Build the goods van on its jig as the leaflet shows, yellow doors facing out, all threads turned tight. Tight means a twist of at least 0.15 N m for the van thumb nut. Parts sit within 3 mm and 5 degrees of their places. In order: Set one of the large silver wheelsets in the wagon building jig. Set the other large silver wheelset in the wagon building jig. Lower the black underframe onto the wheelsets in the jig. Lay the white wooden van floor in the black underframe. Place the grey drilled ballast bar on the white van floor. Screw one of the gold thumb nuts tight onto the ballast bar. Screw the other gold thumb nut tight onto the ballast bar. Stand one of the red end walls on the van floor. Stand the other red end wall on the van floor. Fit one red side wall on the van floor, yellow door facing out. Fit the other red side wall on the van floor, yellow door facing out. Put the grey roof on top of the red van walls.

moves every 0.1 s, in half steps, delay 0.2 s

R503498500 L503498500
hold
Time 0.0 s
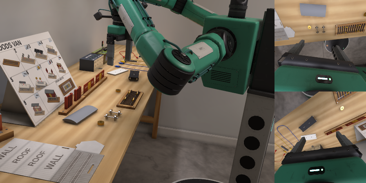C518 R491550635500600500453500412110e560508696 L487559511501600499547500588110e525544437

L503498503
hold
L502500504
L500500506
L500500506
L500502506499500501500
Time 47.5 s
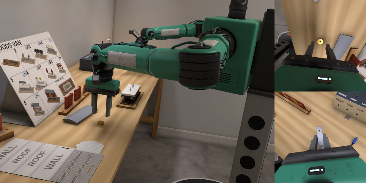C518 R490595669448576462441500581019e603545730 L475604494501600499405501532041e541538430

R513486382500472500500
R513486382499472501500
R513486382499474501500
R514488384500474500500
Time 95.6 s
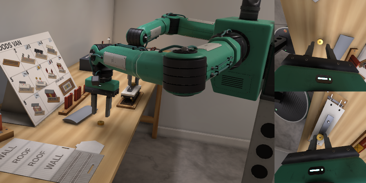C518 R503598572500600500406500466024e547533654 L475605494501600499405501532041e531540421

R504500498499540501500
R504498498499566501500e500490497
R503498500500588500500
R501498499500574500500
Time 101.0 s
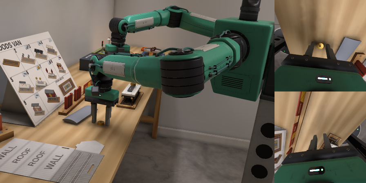C518 R477591602501600499595500531021e550525659 L475614494501600499405501532041e530541421

R444508571501548501500
R457510553501534501500
R474510533501520501500
R489510517501510501500
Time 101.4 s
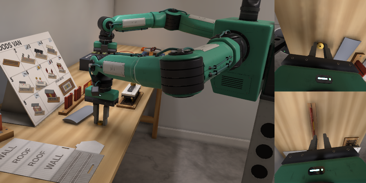C518 R462593619501600499599499488021e548529655 L475614495501600499405501532024e530541421

R497506509
R500504506
hold
hold
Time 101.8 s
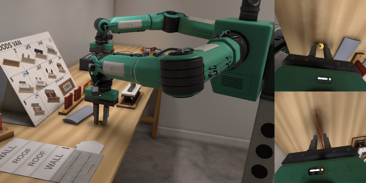C518 R459595623500600500598500481021e547531653 L475614495501600499405501532024e530541421

hold
L509472514499502501500
L516446532499504501500
L527442562500506500500
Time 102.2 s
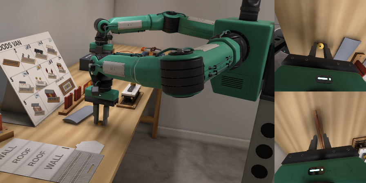C518 R459595622500600500598500481021e547531653 L475613495501600499405501532024e530541421

L536452587501508499500
R503498500 L540460600500510500500
L542466604500512500500
L543468605500512500500e424502565
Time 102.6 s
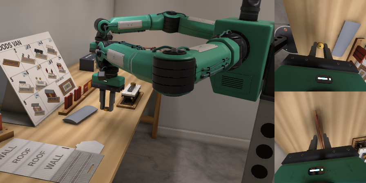C518 R459595623500600500598500481021e547531653 L481602510501600499407501537024e520542428

L543468602500512500500
L543468602501512499500
L543470602501510499500
L542474598500510500500
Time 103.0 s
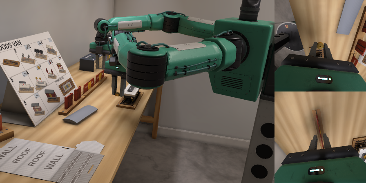C518 R459595622500600500598500481021e547531653 L490595533500600499411501545024e503543444

L539482590500508500500e444492593
L530498570500506500500e461498573
L521512548
L513518524503502500500
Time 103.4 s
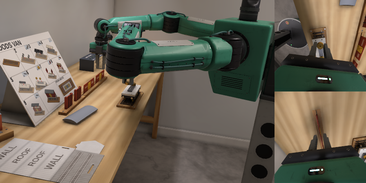C518 R459596622500600500598500481021e547531653 L498590554500600498414501551024e491542464

L506514506
L503510500
L501506501
L501502501
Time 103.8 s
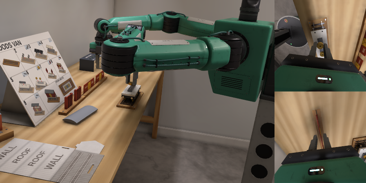C518 R459595622500600500598500481021e547531653 L500594558500600500415500552024e490544466

hold
hold
hold
hold
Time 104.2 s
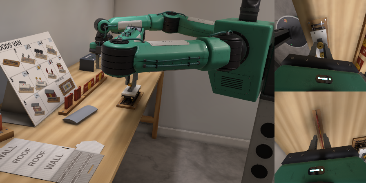C518 R459595622500600500598500481021e547531653 L499595558500600500415500552024e490544466

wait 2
L503500500
L504504501499500501500
L503504503
L501502501
L503502500
L503502500
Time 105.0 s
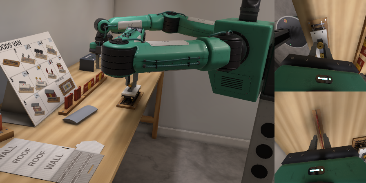C518 R459595622500600500598500481021e547531653 L499596559500600499415500552024e490545467

L503502500
L503504500
L503506500
L503506500
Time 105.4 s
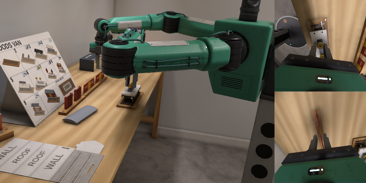C518 R459595622500600500598500481021e547531653 L499597558500600499415500552024e490545466

L503498500
hold
hold
hold
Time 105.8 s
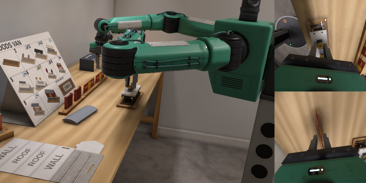C518 R459595622500600500598500481021e547531653 L499598558500600499415500552024e490545466

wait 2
L503498503499516499500
L503498503499536499500
L503500500500566500500
L503500500500588500500
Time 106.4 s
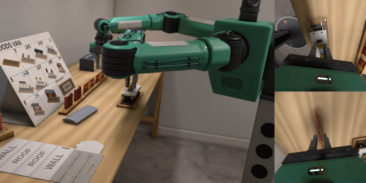C518 R459595622500600500598500481021e547531653 L499598559500600499420501560024e490546467

L503498500500574500500
L504498501500550500500e499496504
L504498501500538500500
L503498500500536500500
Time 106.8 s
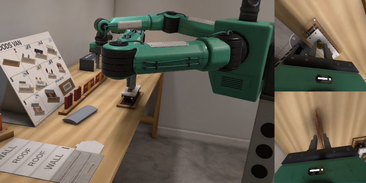C518 R459595622500600500598500481021e547531653 L499598558500600499462501593024e490546467

L503498500500534500500
L503498500500540500500
L501498501500566500500
L501498501500588500500e499496504
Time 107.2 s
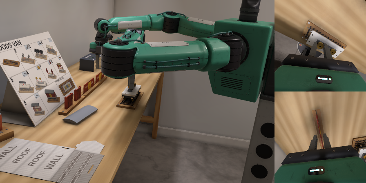C518 R459595622500600500598500481021e547531653 L500598558500600499490501599024e490546467

L503498500500574500500
L503498500500548500500
L503498500500538500500
L503498500500536500500
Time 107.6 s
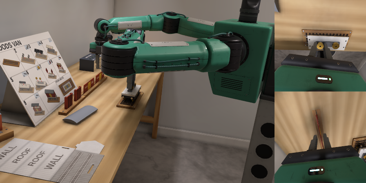C518 R459595622500600500598500481021e547532653 L499598558500600499543501590024e490545467

L503498500500534500500
L503498500500540500500
L503498500500566500500e500498503
L503498500500592500500
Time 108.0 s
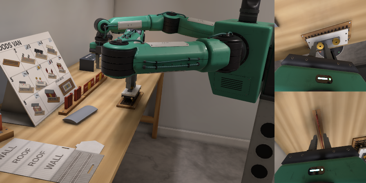C518 R459595622500600500598500481021e547532653 L499598558500600499566501575024e490546467

L503500500500604500500
L503500500500608500500e499500501
L503498500500608500500
L503498500499602501500
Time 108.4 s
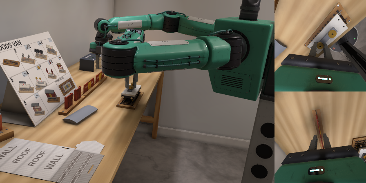C518 R459595622500600500598500481021e547531653 L500598559500600499599500514024e490545467

L503498500499576501500
L501498499500550500500e500494497
L501498499500538500500
L503498500500536500500
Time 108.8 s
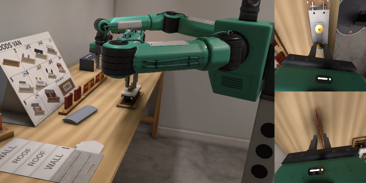C518 R459595622500600500598500481021e547531653 L500598559500600499587499450024e490545467

L503498500500534500500
L501498501500540500500
L501498501501566501500
L503498500501592501500
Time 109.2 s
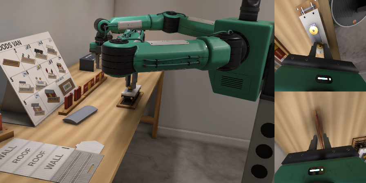C518 R459595622500600500598500481021e547531653 L500598558501600499569499428024e490545467

L503498500500604500500e499496501
L503498500500608500500
L503498500500608500500
L503498500500602500500e499498504
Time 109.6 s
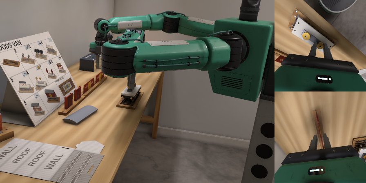C518 R459595622500600500598500481021e547531653 L499598558500600499505499400024e490544467

L503498500500576500500
L503498500500548500500
L501498501500538500500
L501498501500536500500
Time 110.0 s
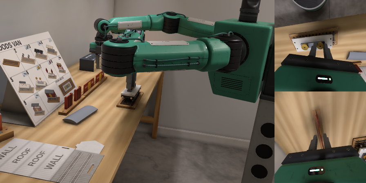C518 R459595622500600500598500481021e547532653 L499598558500600499443499418024e490544467

L503498500500536500500
L503498500500540500500
L504498501500566500500e499496504
L504498501500586500500
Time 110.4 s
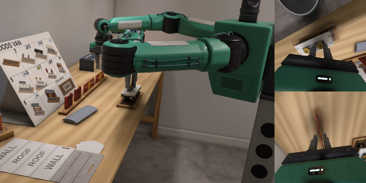C518 R459595622500600500598500481021e547532653 L499598558500600499422500438024e490545467

L503498500500558500500
L503498500500520500500
hold
hold
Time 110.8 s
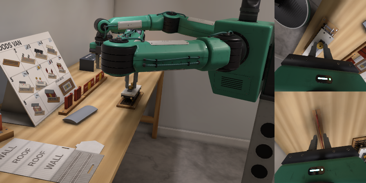C518 R459595622500600500598500481021e547531653 L499598558500600498402500479024e490544467

L501498501501484501510
L501496501501464501508
L503496500500434500500
L504498501500406500500e499496504
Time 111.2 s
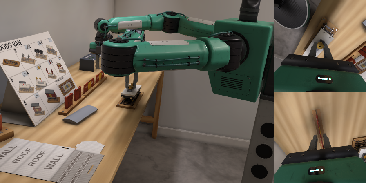C518 R459595622500600500598500481021e547531653 L499598558500600499404499471034e490544466

L504498501500396500500
L503498500500392500500
L501498501500392500500
L501498501499394501500
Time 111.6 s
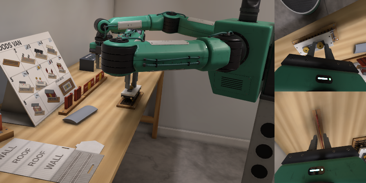C518 R459595622500600500598500481021e547531653 L500598558500600499446499416032e490544466

L503498500499392501500e499498501
L503498500500392500500
L503498500500392500500
L503498500500392500500
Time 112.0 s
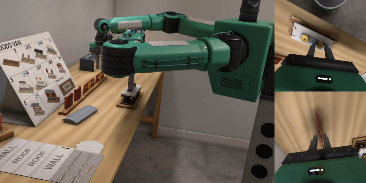C518 R459595622500600500598500481021e547531653 L499597558500600499526499403032e490544466

L503498503500394500500e499500504
L504498501500394500500
L503498500500394500500
L503498500500394500500e500502500
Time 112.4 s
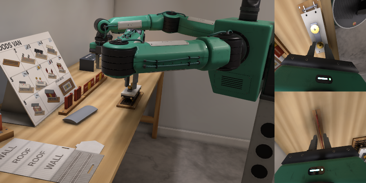C518 R459595622500600500598500481021e547531653 L499598558500600499583499445032e490545467

L503498500499392501500
L501498501499392501500
L501498501500394500500e499498501
L503498500500392500500
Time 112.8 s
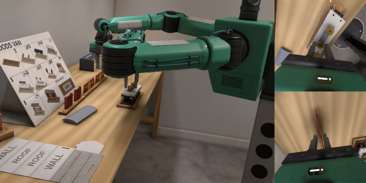C518 R459595622500600500598500481021e547531653 L500598558500600499594501534032e490545467

L503498500500392500500
L504498501500394500500
L504498501500394500500e499500504
L503498500500392500500
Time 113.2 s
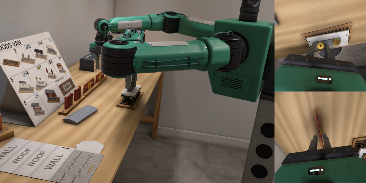C518 R459595622500600500598500481021e547531653 L499598558500600499548501588032e490545467

L501496501500392500500
L501498501500392500500
L503500500499394501500e499498504
L503498500499402501487
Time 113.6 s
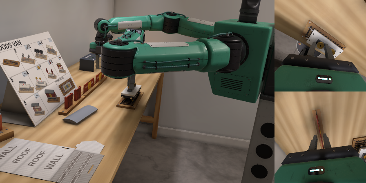C518 R459595622500600500598500481021e547532653 L499597558500600499459501591032e490546467

L504498501501454501500
L503498500501514501500
L503498500500562500500
L501498501500594500500
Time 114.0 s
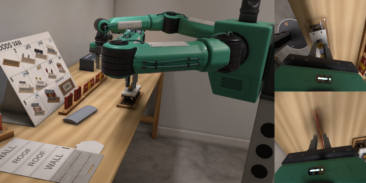C518 R459595622500600500598500481021e547532653 L500598558500600499420501560024e490546467

L501498501500606500500e500498500
L503498500500608500500
L504500501500608500500
L503498500500608500500e499500504
